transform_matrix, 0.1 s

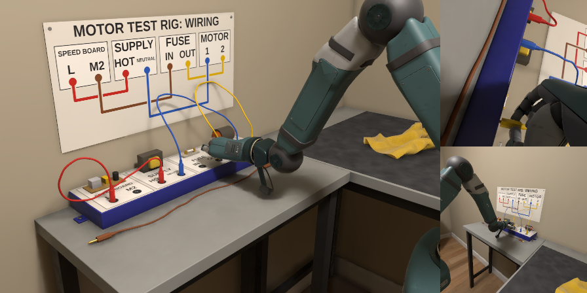R 651 -177 62, 60 -72 -35, 80 54 28, 0, tips 13 37 105, 19 57 107, 6 45 62. Base. Camera 143 715 459, 46 -82 -35, -87 -49 0
matrix: 0.009 0.796 0.605 0.651 0.444 0.538 -0.716 -0.177 -0.896 0.275 -0.349 0.062; gripper: 0.000; thumb: 0.013 0.037 0.105; index: 0.019 0.057 0.107; middle: 0.006 0.045 0.062
base: 0.000 0.000 0.000

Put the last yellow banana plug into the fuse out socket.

matrix: 0.007 0.798 0.602 0.649 0.444 0.537 -0.717 -0.176 -0.896 0.272 -0.351 0.052; gripper: 0.001; thumb: 0.018 0.055 0.094; index: 0.023 0.040 0.096
